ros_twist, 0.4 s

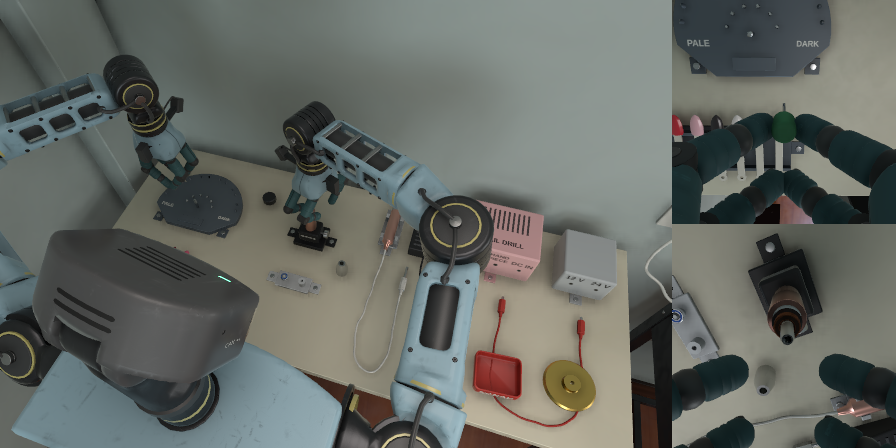R 497 25 139, -1 -1 -100, 94 -35 -1, 31, tips 19 -24 109, 19 24 109, -19 23 109, -19 -23 109. L 440 292 214, 0 0 -100, 0 -100 0, 8, tips 18 12 130, 19 -12 131, -19 -6 130, -19 6 130. Base. Camera -12 -194 901, 53 19 -83, 31 -95 -2

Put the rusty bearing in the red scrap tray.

right_twist: {linear: {x: 0.001, y: 0.001, z: -0.049}, angular: {x: 0.00, y: 0.00, z: 0.00}}
right_gripper: {position: 0.031}
right_thumb: {thumb_x: 0.000, thumb_y: 0.000, thumb_z: 0.000}
right_index: {index_x: 0.000, index_y: 0.000, index_z: 0.000}
right_middle: {middle_x: 0.000, middle_y: 0.000, middle_z: 0.000}
right_ring: {ring_x: 0.000, ring_y: 0.000, ring_z: 0.000}
left_twist: {linear: {x: -0.001, y: -0.002, z: 0.001}, angular: {x: 0.00, y: 0.00, z: 0.00}}
left_gripper: {position: 0.000}
left_thumb: {thumb_x: 0.000, thumb_y: 0.000, thumb_z: 0.000}
left_index: {index_x: 0.000, index_y: 0.000, index_z: 0.000}
left_middle: {middle_x: 0.000, middle_y: 0.000, middle_z: 0.000}
left_ring: {ring_x: 0.000, ring_y: 0.000, ring_z: 0.000}
cmd_vel: {linear: {x: 0.000, y: 0.000}, angular: {z: 0.000}}
